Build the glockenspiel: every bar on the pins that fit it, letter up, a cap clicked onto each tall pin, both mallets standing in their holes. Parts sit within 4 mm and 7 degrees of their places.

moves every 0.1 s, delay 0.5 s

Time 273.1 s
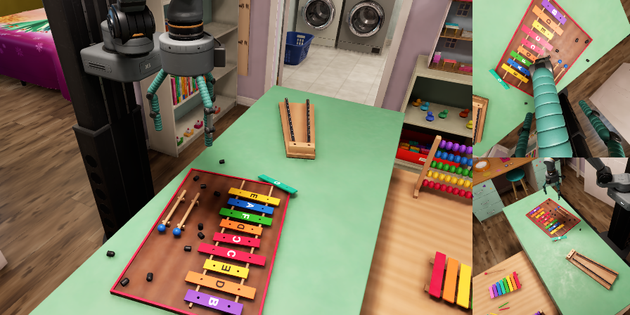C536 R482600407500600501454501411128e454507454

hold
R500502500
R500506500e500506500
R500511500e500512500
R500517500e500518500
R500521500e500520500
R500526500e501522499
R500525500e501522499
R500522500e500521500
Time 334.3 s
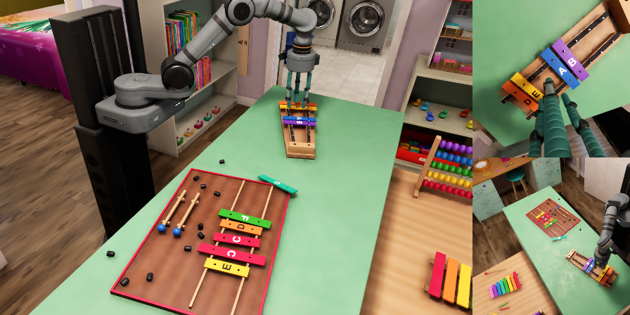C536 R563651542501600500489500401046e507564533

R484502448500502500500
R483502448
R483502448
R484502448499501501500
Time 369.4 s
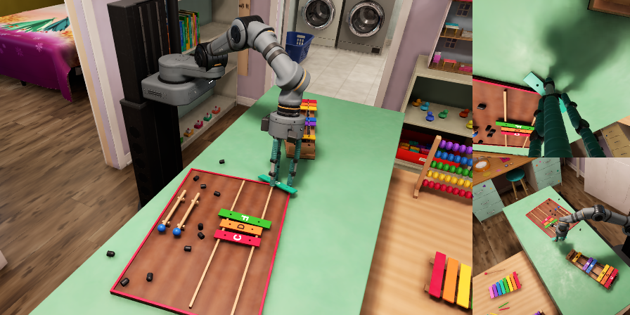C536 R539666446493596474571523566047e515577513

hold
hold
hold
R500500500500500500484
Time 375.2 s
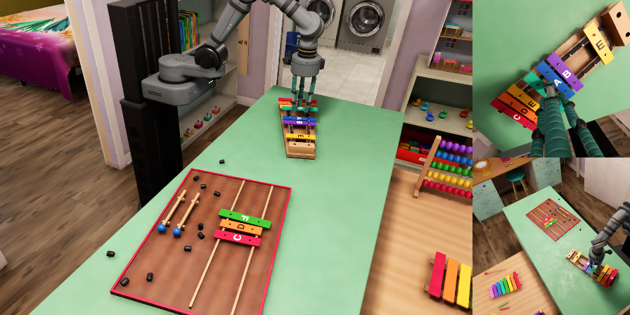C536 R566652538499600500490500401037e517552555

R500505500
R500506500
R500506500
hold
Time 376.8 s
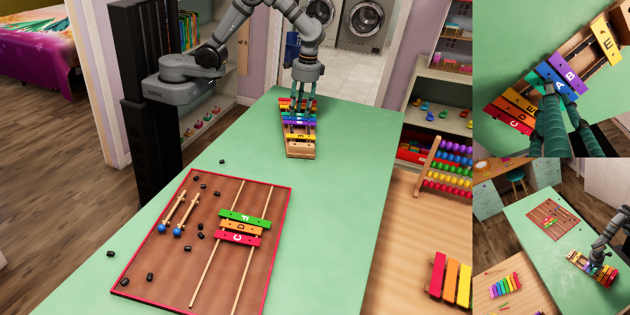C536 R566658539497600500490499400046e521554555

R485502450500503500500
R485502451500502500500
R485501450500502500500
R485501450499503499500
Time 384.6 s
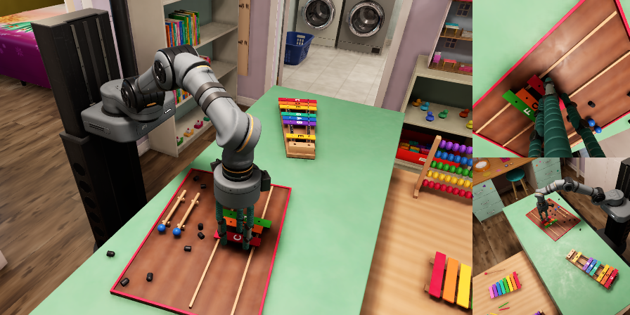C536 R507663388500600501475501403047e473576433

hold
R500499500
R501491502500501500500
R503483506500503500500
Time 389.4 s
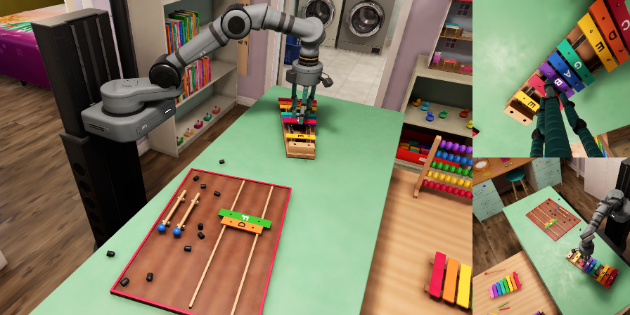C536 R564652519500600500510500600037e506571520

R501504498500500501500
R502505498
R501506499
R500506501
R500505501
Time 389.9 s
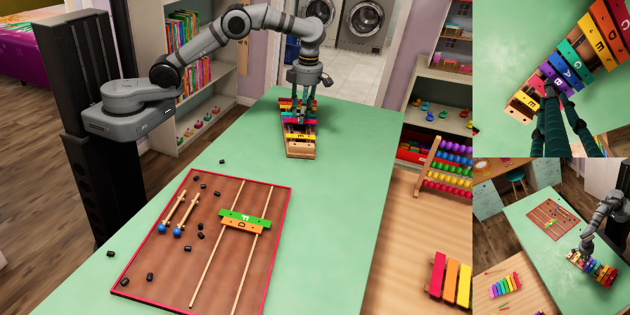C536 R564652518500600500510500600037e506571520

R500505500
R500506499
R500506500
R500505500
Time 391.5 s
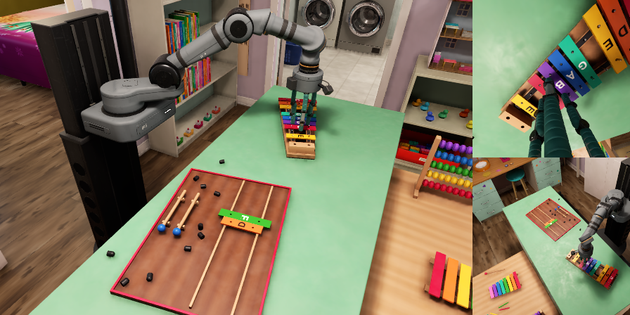C536 R565658518499600500510500600047e508574520

R480494455500503500500
R478498452500503501500
R477501452500503501500
R477502451499503500500
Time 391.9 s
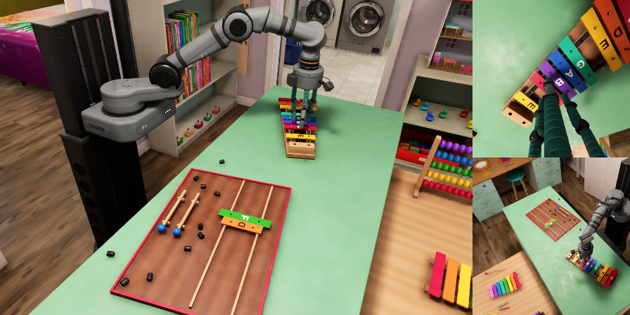C536 R565653517499600500510500600047e507573520

R477503451499503500500
R477502451500503500500
R477502451500504501500
R477503451500504501500
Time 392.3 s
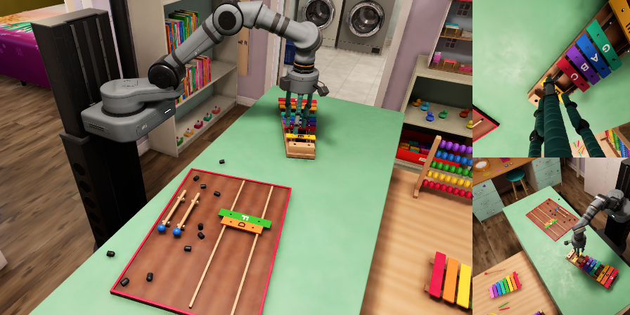C536 R556651499499600500514500599047e501566511

R477503451499503500500
R477502451499503500500
R476502451499503500500e492503474
R477502451500503500500
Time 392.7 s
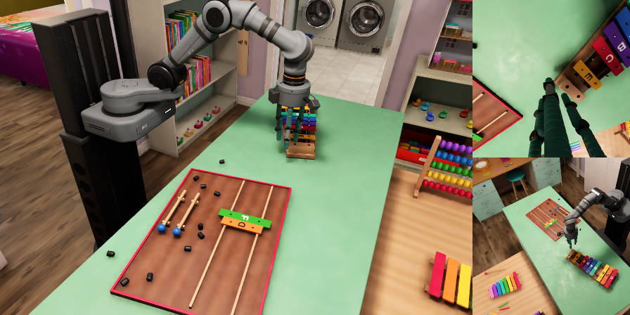C536 R546652478500600500519500598047e495562501

R477502452500503500500
R477502451499503500500
R476503451499503500500
R477503451500504500500
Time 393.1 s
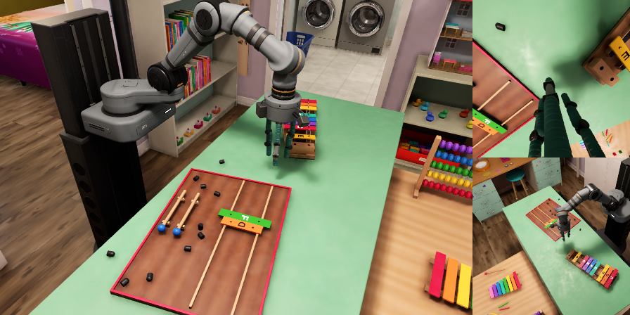C536 R536653457500600500524500597047e490561489

R478503453500504500500
R480503456499503500500
R485505469499502500500
R492508483
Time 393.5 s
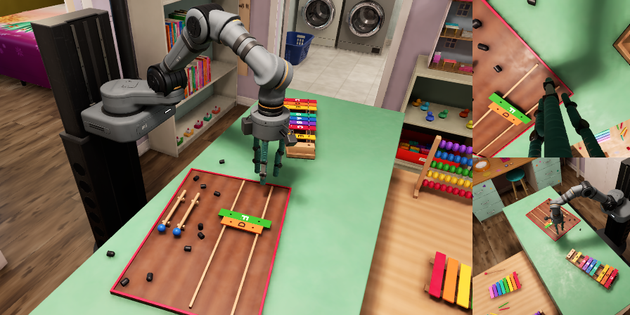C536 R526654436500600500528500596047e486563476

R497507493
hold
hold
hold
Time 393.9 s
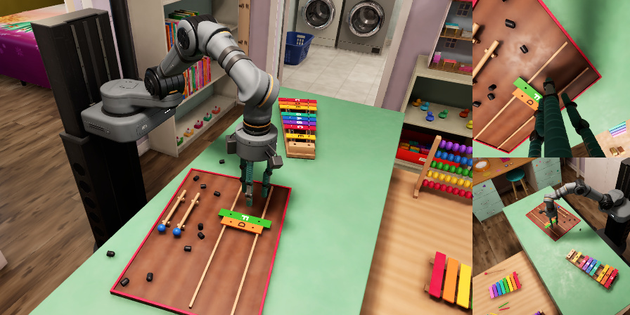C536 R517656416500600500533500594047e482566462

hold
hold
hold
R500507501
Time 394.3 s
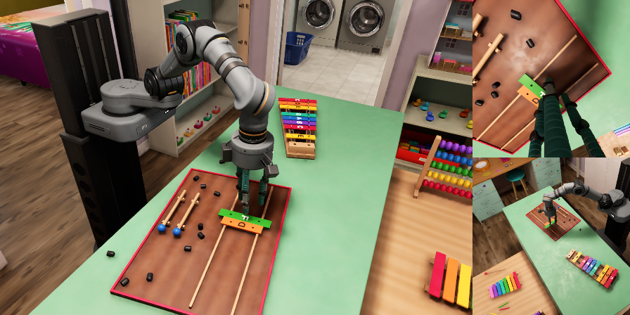C536 R515658414500600500533500594047e482568459

R500512502
R500513502
R500509500
hold
hold
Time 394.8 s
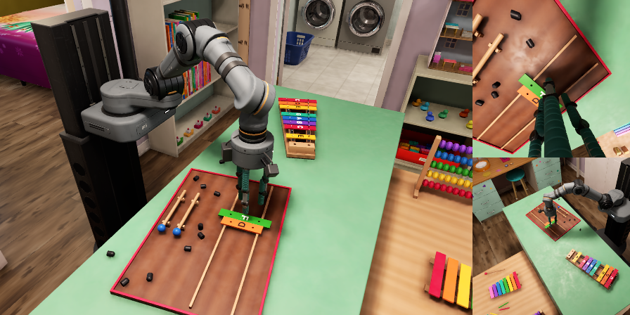C536 R515658414500600499533501594047e482568459

R500500500500499500500
hold
hold
hold
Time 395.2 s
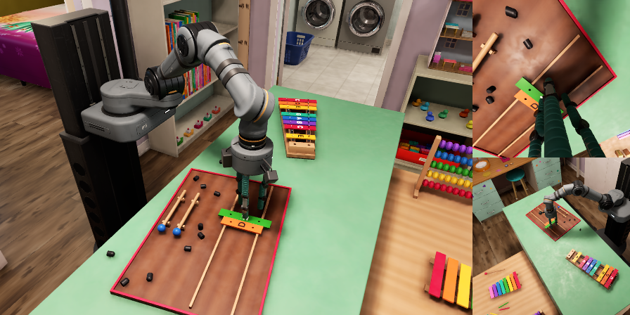C536 R515663414500600500533501594047e482569459

R500501500
R500503500
R500504500
hold
R501503503
R502502506
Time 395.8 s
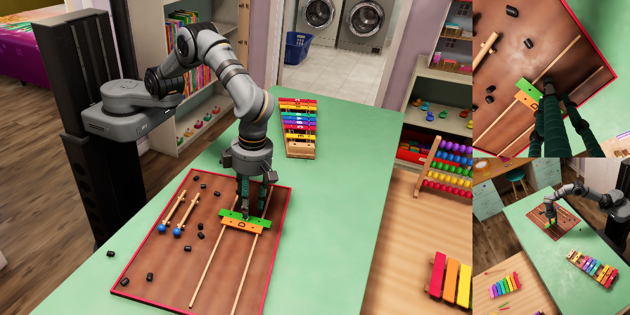C536 R515663414500600500532500595047e482569459

R502502508
R502502508
R502502507
R502502506
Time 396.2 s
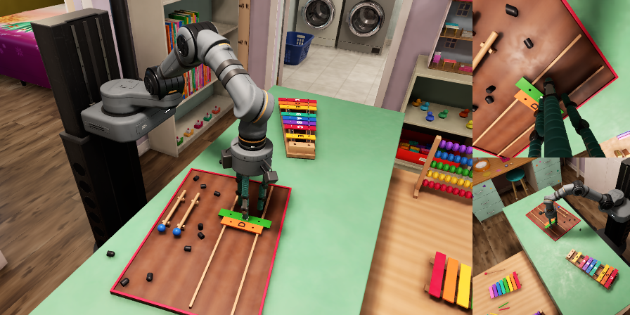C536 R515663414500600499532501595046e483569459

R502502507
R502502507
R502502505
hold
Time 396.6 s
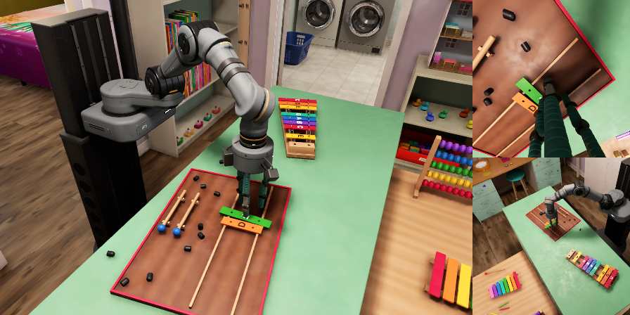C536 R516663416500600499532501595047e483569461

hold
R500495500
R499488499500502500500
R498485494500507499500
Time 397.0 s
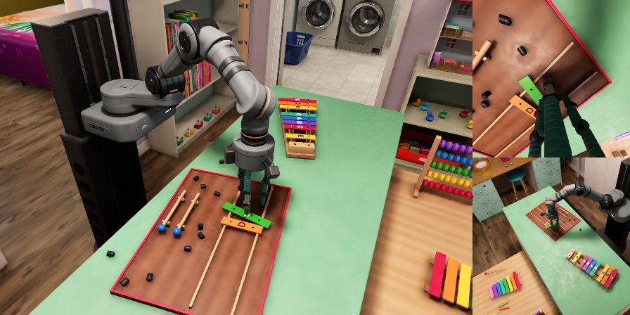C536 R517663419500600499532501595047e483568462

R496489490501511499500
R496494485501513500500
R496499485501512500500
R497502490500509500500
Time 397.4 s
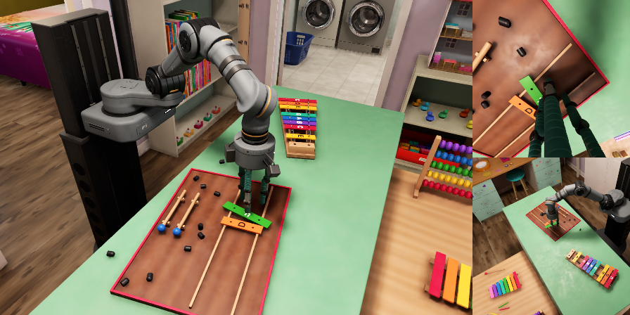C536 R517662419499600499533501594047e483568463

R498503494500506500500
R500502497500503500500
hold
hold
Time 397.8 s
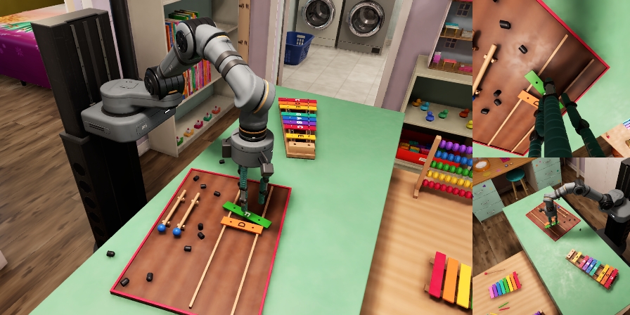C536 R515658414500600500547500588047e482567460

hold
hold
hold
hold
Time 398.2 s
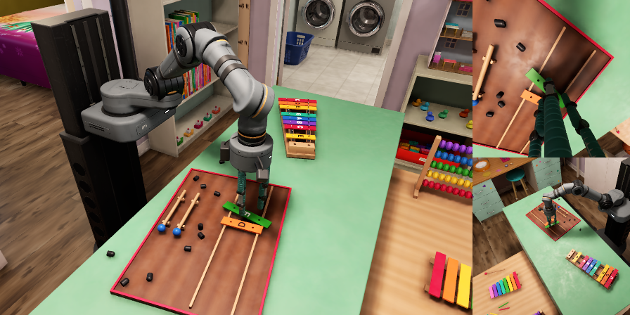C536 R515659412500600500554500584047e482569458

R500502501506501496500
R500503501511501493500
R499503498513501491500
R500503500513501491500
R500504501509501494500
R500505501
R501505501
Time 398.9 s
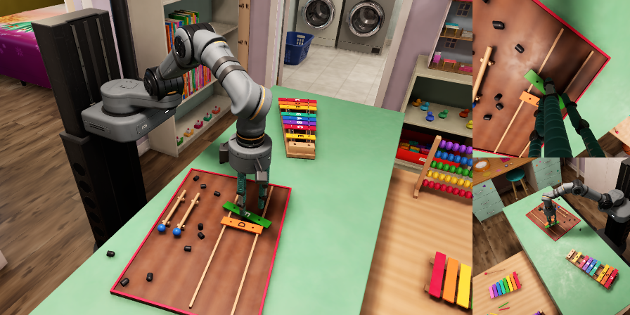C536 R515659412503600505555494583047e481569456

R500503500
R499501498498500501500
R499501498497500502500
R500503500493500504500
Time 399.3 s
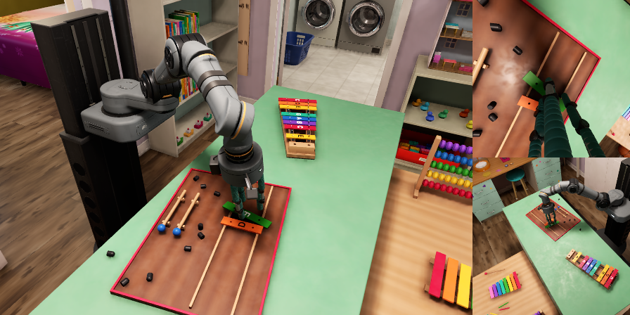C536 R515660412513597520554476580047e477573446

R501505501490500507500
R501505502488500508500
R501505502488500508500
R501503501492500505500
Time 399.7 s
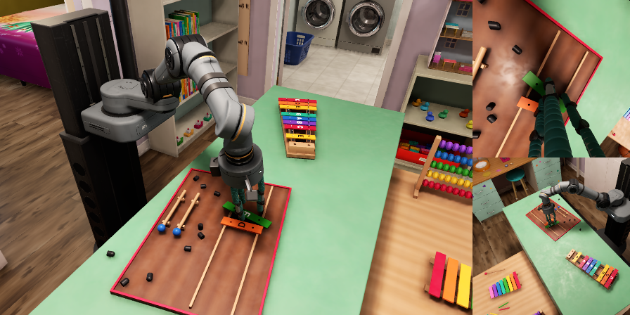C536 R514662412513597518554478581047e477573446

hold
hold
hold
R500501500500500500484
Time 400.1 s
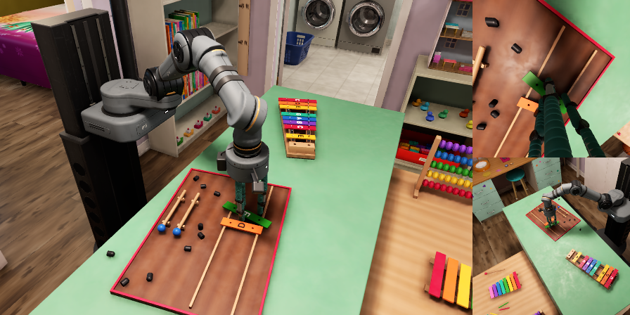C536 R515664412503600504556495583047e481572454

hold
hold
hold
hold
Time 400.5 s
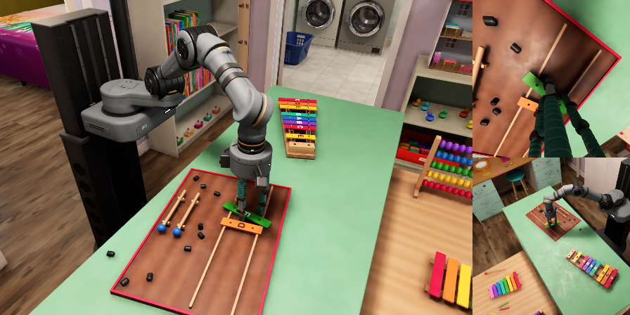C536 R515664412500600500556500583047e483571458

hold
R500499501
R501491502
R502483506500499500500
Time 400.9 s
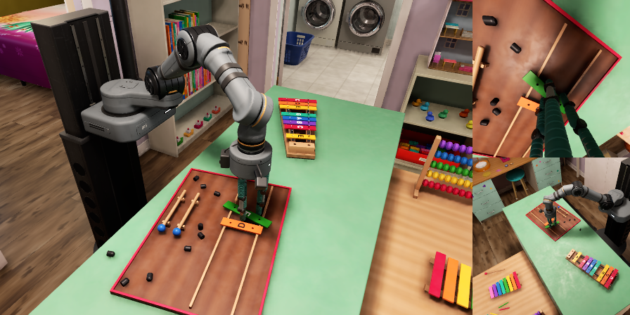C536 R515664412500600499556500583038e483571458

R507481520500497500500
R513484535500495500500
R517489546500494501500
R518493550500493501500
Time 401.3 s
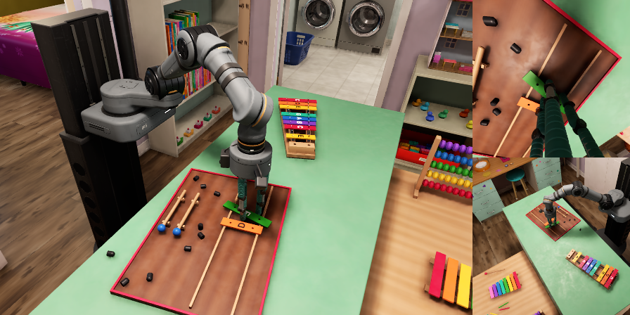C536 R515664413500600500556500583037e483571458

R517496551501493501500
R517497551501494500500
R518498551501494500500
R518497551500494500500
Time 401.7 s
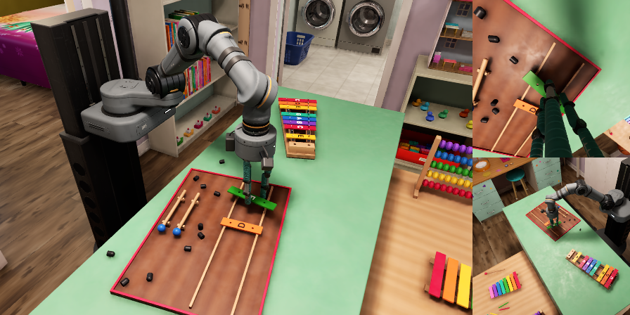C536 R519657423501600499551500586037e483566465

R519497551500493500500
R519497551501493500500
R518497551501494500500
R518497551501494500500
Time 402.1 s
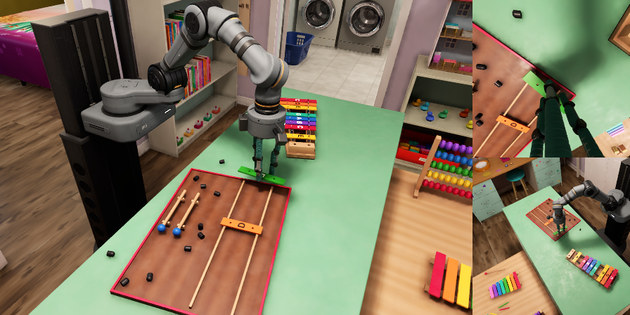C536 R526655445500600499543500590037e485561480

R518497552500494500500
R518497551500494500500
R518497551501493500500
R518497551501493500500
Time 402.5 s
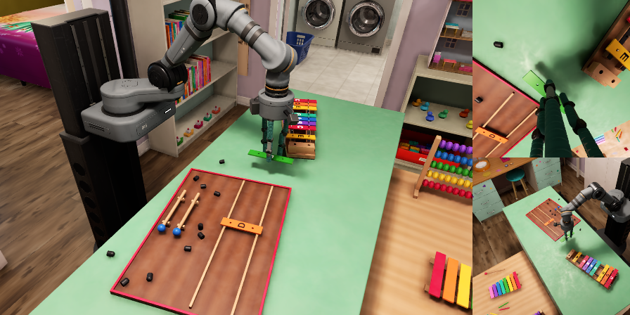C536 R534654467500600500533500594037e488559494

R518497551500494500500
R517498551500494500500
R517498549501494499500
R515498543501494499500
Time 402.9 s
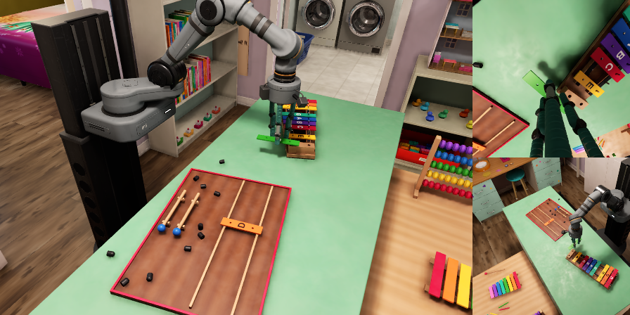C536 R542653489500600499525501597037e490558507

R511500533501496500500
R508502521500497500500
R504502509
hold
